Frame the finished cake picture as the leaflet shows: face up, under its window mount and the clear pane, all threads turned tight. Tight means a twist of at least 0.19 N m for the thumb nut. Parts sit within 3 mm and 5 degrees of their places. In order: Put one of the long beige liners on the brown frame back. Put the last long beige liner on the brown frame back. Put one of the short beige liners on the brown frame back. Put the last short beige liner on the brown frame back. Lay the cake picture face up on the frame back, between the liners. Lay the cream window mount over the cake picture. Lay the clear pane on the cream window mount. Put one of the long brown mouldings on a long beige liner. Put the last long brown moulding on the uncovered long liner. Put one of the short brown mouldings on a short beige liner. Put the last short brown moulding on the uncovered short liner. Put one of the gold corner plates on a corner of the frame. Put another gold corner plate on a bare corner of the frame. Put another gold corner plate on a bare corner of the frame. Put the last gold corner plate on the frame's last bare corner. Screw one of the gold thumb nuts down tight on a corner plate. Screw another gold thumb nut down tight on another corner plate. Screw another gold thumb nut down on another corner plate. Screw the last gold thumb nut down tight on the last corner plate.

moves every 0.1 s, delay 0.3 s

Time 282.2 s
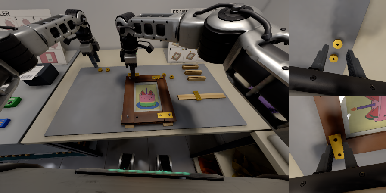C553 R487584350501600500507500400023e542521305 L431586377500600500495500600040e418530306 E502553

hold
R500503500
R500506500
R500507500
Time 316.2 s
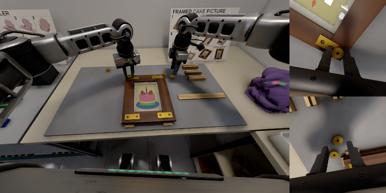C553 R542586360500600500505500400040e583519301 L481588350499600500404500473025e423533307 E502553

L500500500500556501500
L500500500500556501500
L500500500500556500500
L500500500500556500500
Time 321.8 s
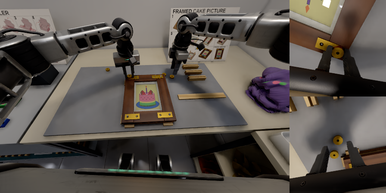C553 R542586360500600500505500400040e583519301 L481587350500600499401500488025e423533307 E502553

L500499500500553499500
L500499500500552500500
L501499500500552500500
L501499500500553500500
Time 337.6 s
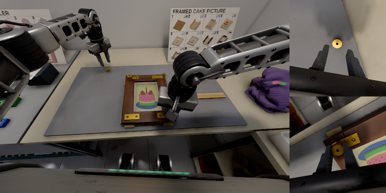C553 R526588294500600499405500531023e595512294 L443586377500600499555500584038e425529308 E502553

R500500500500509500500
R500501500500481500500
R500501500500460499500
R500500500500450500500
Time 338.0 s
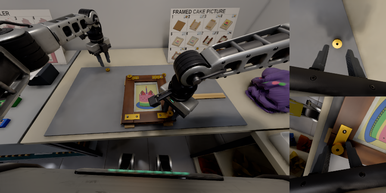C553 R526588295499600499439500579034e596511294 L443586377500600499555500584038e425530308 E502553

R500500500500449500500e500500500
R501500499500449500500
R500500499500448500500
R500500500500448500500
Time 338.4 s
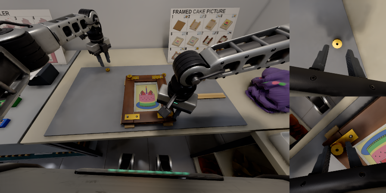C553 R526588295500600499405500532034e595513294 L443586377500600499555500584038e425530308 E502553

R500500501500449500500e500498500
R500500500500449500500
R500500500500449500500
R500500500499449500500
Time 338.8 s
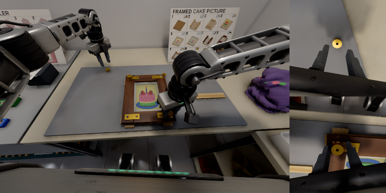C553 R526588294501600500410500457034e595513294 L443586377500600499555500584038e425529308 E502553

R500500500499449500500e501499500
R500500500500449500500
R500500500500449500500
R500500500500449500500
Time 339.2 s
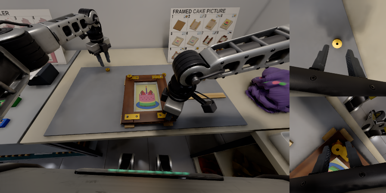C553 R526588295501600499465500406034e595513294 L443586377500600499555500584038e425529308 E502553

R500500500500449500500e501499500
R500500500500448500500
R500500500500448500500
R500500500499449500500
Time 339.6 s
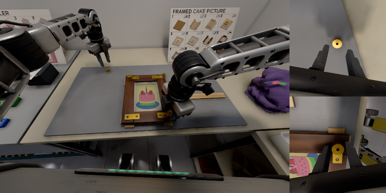C553 R526588295501600500539500408034e595514294 L443586377500600499555500584038e425529308 E502553

R500500500499449500500e499500500
R500500500500449500500
R500500500500449500500
R500500500500449500500
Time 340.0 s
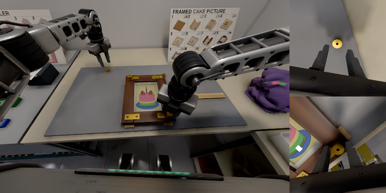C553 R526588294501600500592499461034e596514294 L443586377500600499555500584038e425530308 E502553

R500500500500452500500e499498500
R500500500500470500500
R500500500500489500500
R500500500
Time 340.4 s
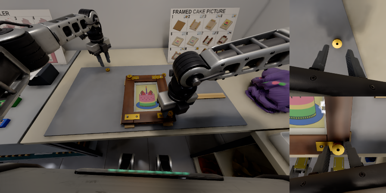C553 R526588295500600500593500536034e596515294 L443586377500600499555500584038e425530308 E502553

hold
R500500500500501500466
hold
R500499500499504501500
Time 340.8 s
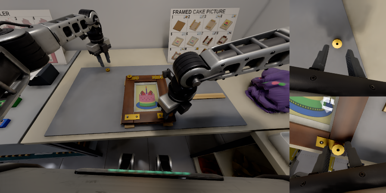C553 R526588295500600500585500552034e596514294 L443586377500600499555500584038e425530308 E502553

R500499500499524501500
R500499500500545500500
R500499500500554500500
R500499500500555500500e498498500
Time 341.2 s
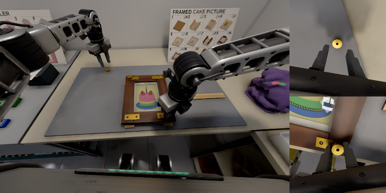C553 R526588295500600500589500546025e596514294 L443586377500600499555500584038e425530308 E502553

R500499500500556500500
R500499500500556500500
R500499500500556500500e497498500
R500499500500556500500
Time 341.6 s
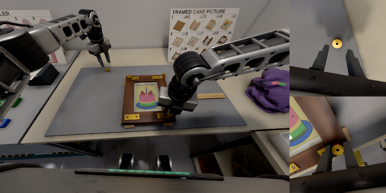C553 R526588295500600500595500469025e596515294 L443586377500600499555500584038e425530308 E502553

R500499500500556500500
R500499500500556499500e497497501
R500499500499556500500
R500499500499556500500
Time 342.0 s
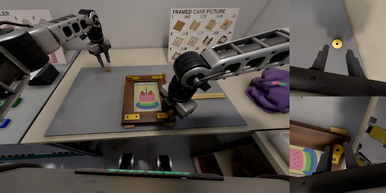C553 R527588295500600500540500408025e596514294 L443586377500600499555500584038e425530308 E502553

R500499500500556500500e498498500
R500499500500556500500
R500499500500556500500e500496499
R500499500499556500500
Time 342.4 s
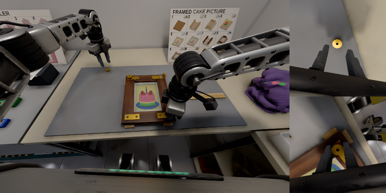C553 R527588294500600500459500409025e596514294 L443586377500600499555500584038e425530308 E502553

R500499500499556500500
R500499500500556500500
R500499501500556500500e500496499
R500499501500556500500
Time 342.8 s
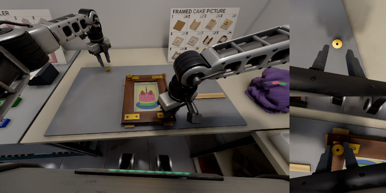C553 R527588294500600499405500470025e596512294 L443586377500600499555500584038e425529308 E502553

R500499501500556499500
R500499500500553499510
R500499500500533500509
R500499500500509500500
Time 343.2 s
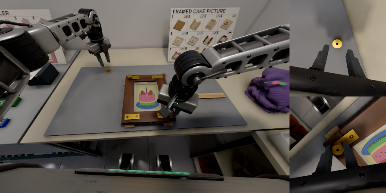C553 R526588294499600499409500541025e596512294 L443586377500600499555500584038e425529308 E502553

R500500500499481500500e499497500
R500500500500459500500
R500500500500450500500
R500500500500449500500
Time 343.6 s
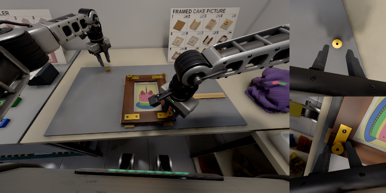C553 R526587295499600500436500577034e596512294 L443586377500600499555500584038e425529308 E502553

R500500500500449500500e499500501
R500500500501449500500
R500500500501449500500
R500500499500448500500
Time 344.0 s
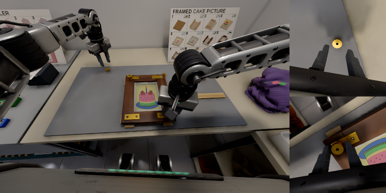C553 R526587295500600499401500515034e596512294 L443586377500600499555500584038e425529308 E502553

R500500500500448500500e500499500
R500500500500449500500
R500500500500449500500
R500500500500449500500
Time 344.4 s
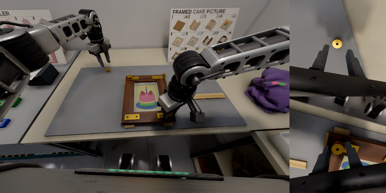C553 R526588294500600499419500441034e596513294 L443586377500600499555500584038e425530308 E502553

R500500500500449500500e500500500
R500500500500449500500
R500500500500449500500
R501500500500449500500e502499499
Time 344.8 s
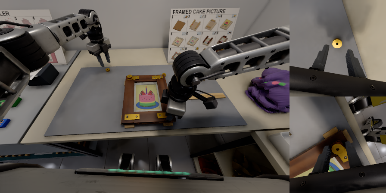C553 R526588295501600500482500402034e596514294 L443586377500600499555500584038e425530308 E502553

R501500500500448500500
R500500500500448500500
R499500500500449500500
R500500500500449500500e500500500
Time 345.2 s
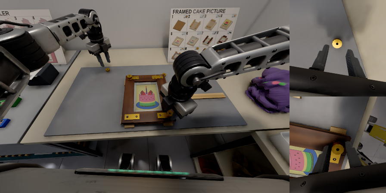C553 R527588295500600500556500417034e596513294 L443586377500600499555500584038e425529308 E502553

R500500500500449500500
R500500500500449500500
R500500500500449500500
R500500500500452500500e499500500
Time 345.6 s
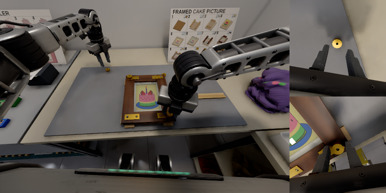C553 R527588295500600501598500479034e596514294 L443586377500600499555500584038e425530308 E502553

R500500500500470500500
R500500500500489500500
hold
hold
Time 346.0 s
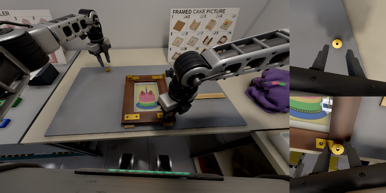C553 R526588294500600500588500548034e596515294 L443586377500600499555500584038e425530308 E502553

R500500500500501500466
R500500501500505500500
R500500501500524500500
R500500501500544500500e499498500
R500500501500554500500
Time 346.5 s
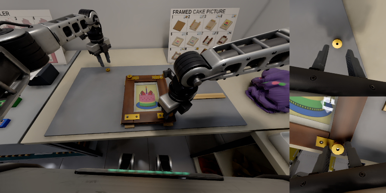C553 R526588294500600500586500551034e597515294 L443586377500600499555500584038e425530308 E502553

R500500501500556500500
R500500501500556500500e499498500
R500500501500556500500
R500500501500556500500
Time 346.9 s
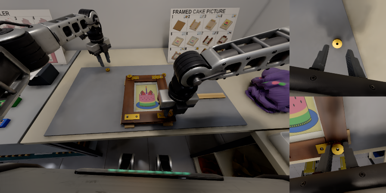C553 R527588295500600500600500499024e596514294 L443586377500600499555500584038e425530308 E502553

R500500500500556500500e499498500
R500500500500556499500
R500500500500556499500
R500500500500556500500
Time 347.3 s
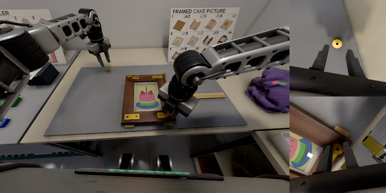C553 R526588295500600500566500425024e596514294 L443586377500600499555500584038e425529308 E502553

R500500500500556500500e500497500
R500500500500556500500
R500500500500556500500
R500500500500556500500e499499500
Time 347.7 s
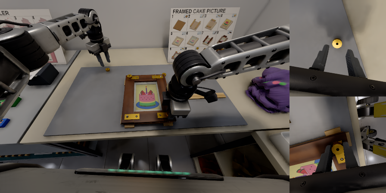C553 R526587294501600500488500401024e596513294 L443586377500600499555500584038e425529308 E502553

R500500500500556500500
R500500500500556500500
R500500500500556500500e498498500
R500500500500556500500
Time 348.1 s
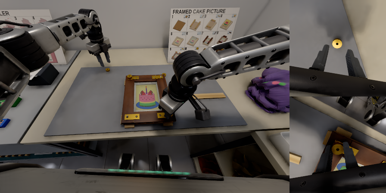C553 R526588294500600500425500434024e596513294 L443586377500600499555500584038e425529308 E502553

R500500500500556500500
R500500500500556500500e500497499
R500500500500552500510
R500500500500533500500
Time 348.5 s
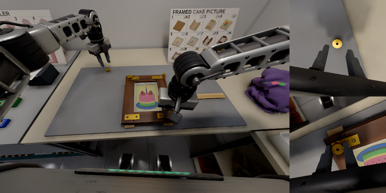C553 R527588295500600499402500522024e596513294 L443586377500600499555500584038e425530308 E502553

R500499500500509500500
R500500500500481500500
R500500500500460500500
R500500500500450500500
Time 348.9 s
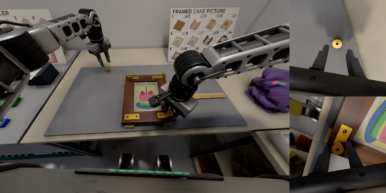C553 R526588295500600500439500579034e596511294 L443586377500600499555500584038e425529308 E502553

R500500500500449500500e499498500
R500500500500449500500
R500500500500449500500
R500500500500448500500
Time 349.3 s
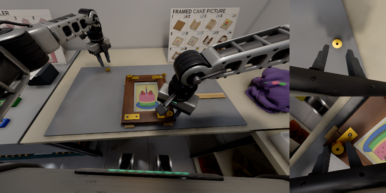C553 R526588294500600499409500542034e596513294 L443586377500600499555500584038e425529308 E502553

R500500501500448500500e499501501
R500500501500449500500
R500500500500449500500
R500500500500449500500e500500500
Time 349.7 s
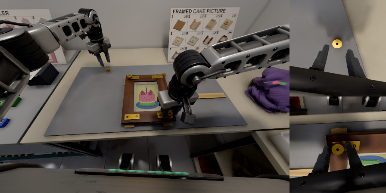C553 R526587294500600499405500468034e596513294 L443586377500600499555500584038e425529308 E502553

R500500500500449500500
R500500500500449500500
R500500500500449500500e501500500
R500500500500449500500
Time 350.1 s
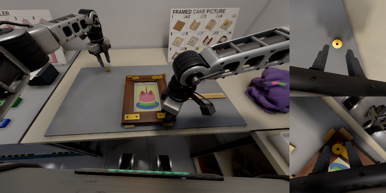C553 R526588295501600500454500411034e595513294 L443586377500600499555500584038e425530308 E502553

R500500500499448500500
R500500500499448500500e500500500
R500500500500449500500
R500500500500449500500
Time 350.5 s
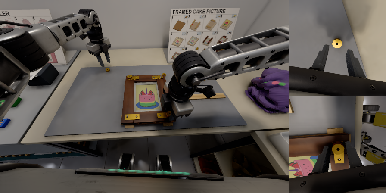C553 R526588295501600500529500404034e596514294 L443586377500600499555500584038e425530308 E502553

R500500500500449500500
R500500500500449500500e502498499
R500500500500449500500
R500500500500449500500
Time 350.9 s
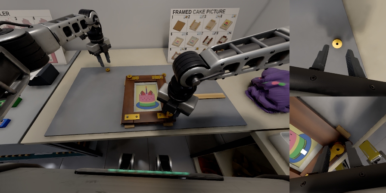C553 R526588295501600500587500452034e596514294 L443586377500600499555500584038e425530308 E502553

R500500500500452500500
R500500500500470500500
R500500500500489500500
hold
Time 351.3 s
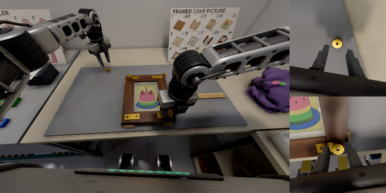C553 R526587295500600500597500526034e596514294 L443586377500600499555500584038e425529308 E502553

hold
R500500500499500500466
R500500499499504500500
R500500500500522500500e499497500
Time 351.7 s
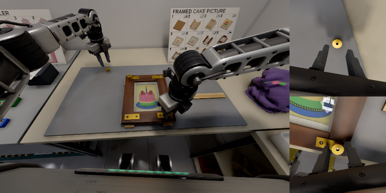C553 R526588295500600500586500551034e596515294 L443586377500600499555500584038e425529308 E502553

R500500500500541500500
R500500500500550500500
R500500500500551500500e499498500
R500500500500551500500
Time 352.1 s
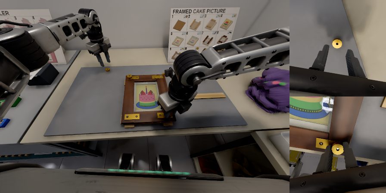C553 R526588295500600500592500539024e596514294 L443586377500600499555500584038e425529308 E502553

R500500500500551500500
R500500500500552500500
R500500500500552500500e499497500
R500500500500551500500
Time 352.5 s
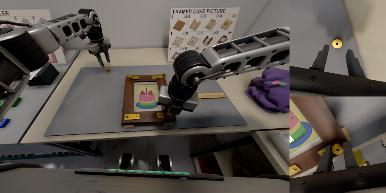C553 R527588295500600500594500465023e596514294 L443586377500600499555500584038e425529308 E502553

R500500500500551499500
R500500500500552499500
R500500500500552500500e499498500
R500500500500552500500
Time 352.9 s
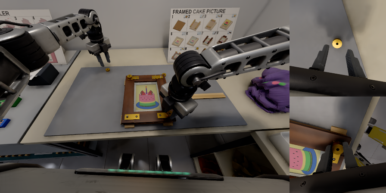C553 R527588295500600500543500410023e596513294 L443586377500600499555500584038e425530308 E502553

R500500500500552500500
R500500500500553500500e499499500
R500500500500553500500
R500500500500550500500
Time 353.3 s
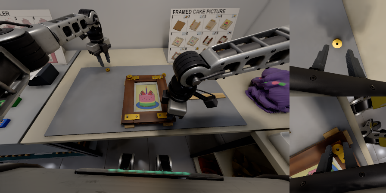C553 R527588295501600500469500405023e596513294 L443586377500600499555500584038e425530308 E502553

R500500500500544500500e501497499
R500500500500530500500
R500500500500516500500
R500500500500508500500
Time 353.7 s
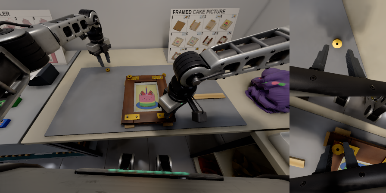C553 R527588294500600499413500452025e596514294 L443586377500600499555500584038e425530308 E502553

hold
hold
R500500500499521500500
R500500500499537500500
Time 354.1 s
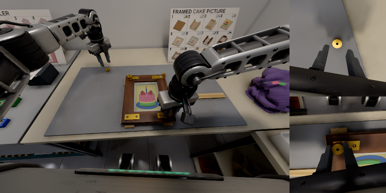C553 R526588294500600499402500478024e596512294 L443586377500600499555500584038e425529308 E502553

R500500500500532500500
R500500500500518500500
R500500500500508500500
hold
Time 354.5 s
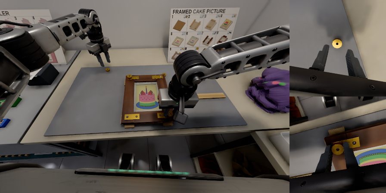C553 R526588294500600499400500505025e596513294 L443586377500600499555500584038e425530308 E502553

hold
R500500500500520500500
R500500500500536500500e497497500
R500500500500530500500
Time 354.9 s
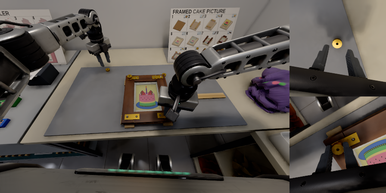C553 R526588294499600499402500521025e596513294 L443586377500600499555500584038e425530308 E502553

R500500500500517500500
R500500500500509500500
hold
hold
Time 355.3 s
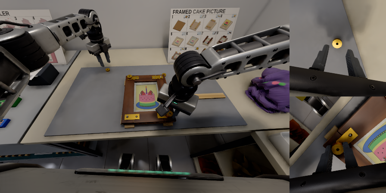C553 R526588294499600499415500553024e596512294 L443586377500600499555500584038e425530308 E502553

R500500500500502500514
hold
hold
hold
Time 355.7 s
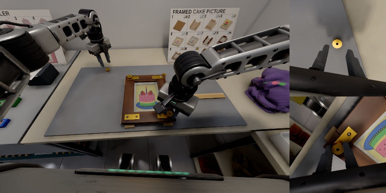C553 R526588294499600499419500558024e596512294 L443586377500600499555500584038e425530308 E502553

R500498500
R500492501
R500486504500499500500
R502486521500494500503
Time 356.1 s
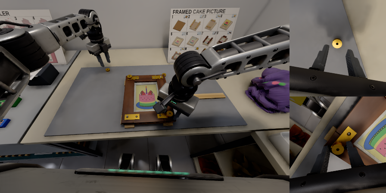C553 R526588294499600499420500559038e596512294 L443586377500600499555500584038e425530308 E502553

R503491540500489500500
R504497550500486500500
R504499553500484499500
R504500554501484500500e489503507
